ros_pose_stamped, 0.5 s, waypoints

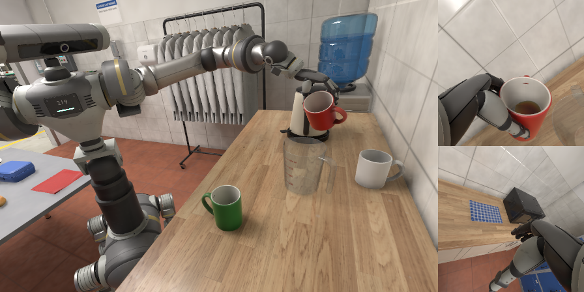R 432 14 500, 0 0 -100, 100 0 0, 81, tips 13 -10 103, 18 89 104, 3 90 105, -11 90 102, -24 88 86. L 469 717 245, 24 11 -96, -68 -69 -25, 64, tips 12 1 105, 17 -78 105, 3 -72 105, -10 -70 102, -23 -72 92. Camera 950 239 462, -85 26 -46, 35 93 -12
right_pose: {position: {x: 0.4319, y: 0.0136, z: 0.4997}, orientation: {x: -0.707, y: -0.707, z: 0.000, w: 0.000}}
right_gripper: {position: 0.0806}
right_thumb: {thumb_x: 0.0125, thumb_y: -0.0103, thumb_z: 0.1033}
right_index: {index_x: 0.0178, index_y: 0.0890, index_z: 0.1043}
right_middle: {middle_x: 0.0033, middle_y: 0.0896, middle_z: 0.1053}
right_ring: {ring_x: -0.0106, ring_y: 0.0899, ring_z: 0.1022}
right_little: {little_x: -0.0237, little_y: 0.0878, little_z: 0.0858}
left_pose: {position: {x: 0.4692, y: 0.7169, z: 0.2446}, orientation: {x: -0.914, y: 0.383, z: -0.091, w: 0.098}}
left_gripper: {position: 0.0638}
left_thumb: {thumb_x: 0.0119, thumb_y: 0.0013, thumb_z: 0.1055}
left_index: {index_x: 0.0170, index_y: -0.0775, index_z: 0.1055}
left_middle: {middle_x: 0.0029, middle_y: -0.0725, middle_z: 0.1055}
left_ring: {ring_x: -0.0103, ring_y: -0.0699, ring_z: 0.1021}
left_little: {little_x: -0.0226, little_y: -0.0718, little_z: 0.0918}

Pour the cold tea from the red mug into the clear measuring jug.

right_pose: {position: {x: 0.4316, y: 0.0132, z: 0.4999}, orientation: {x: -0.707, y: -0.707, z: 0.000, w: 0.000}}
left_pose: {position: {x: 0.4709, y: 0.7158, z: 0.2477}, orientation: {x: -0.894, y: 0.409, z: -0.020, w: 0.182}}
left_gripper: {position: 0.0489}
left_thumb: {thumb_x: 0.0140, thumb_y: -0.0358, thumb_z: 0.1030}
left_index: {index_x: 0.0162, index_y: -0.0534, index_z: 0.1039}
left_middle: {middle_x: 0.0033, middle_y: -0.0612, middle_z: 0.1033}
left_ring: {ring_x: -0.0104, ring_y: -0.0701, ring_z: 0.1021}
